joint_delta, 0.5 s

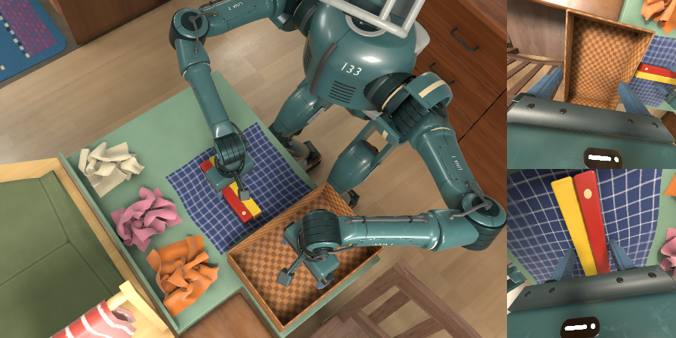R joints 98 6 -103 85 -80 79 -13, 445 39 39, 0 0 -100, 100 0 0, 62. L joints 127 56 -114 93 111 -97 32, 462 325 204, 0 0 -100, -3 -100 0, 104. Torso joints 246. Base. Camera 734 437 1212, -28 -31 -91, -79 61 4

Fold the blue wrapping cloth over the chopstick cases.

R526514523506523526491500 L459453526482499518378485
